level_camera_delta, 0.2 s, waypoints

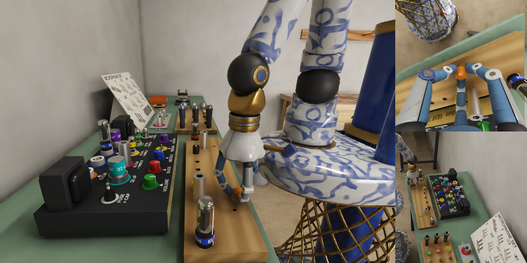R 94 268 379, 1 100 1, -79 1 -61, 19, tips 0 -18 147, 16 8 147, -15 9 147. Base. Camera 318, 0 32 95, 100 -1 0

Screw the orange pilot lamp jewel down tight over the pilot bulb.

R499496501500499500485t500503499i495498498m504497498 B500500500
